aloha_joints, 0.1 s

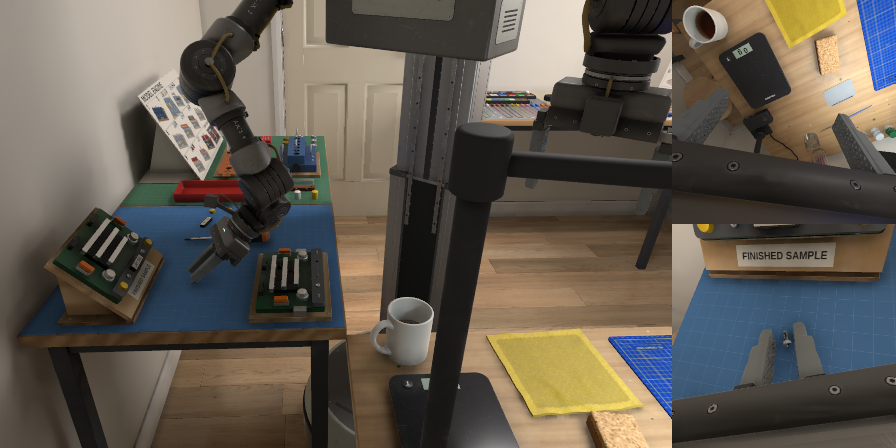R joints 57 5 -135 75 -68 -67 39, 482 -243 26, 65 -41 -64, -53 -85 0, 21. L joints -42 132 17 127 -46 6 152, 399 412 363, 0 0 -100, 0 100 0, 110. Torso joints 927. Camera 998 479 590, -72 -51 -47, -59 81 2
[-0.739, 2.312, 0.300, 2.214, -0.810, 0.110, 2.648, 1.00, 0.999, 0.085, -2.355, 1.304, -1.194, -1.164, 0.688, 0.19, 0.927]

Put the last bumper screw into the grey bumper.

[-0.741, 2.312, 0.301, 2.214, -0.810, 0.109, 2.650, 1.00, 0.982, 0.090, -2.355, 1.277, -1.126, -1.170, 0.622, 0.19, 0.927]
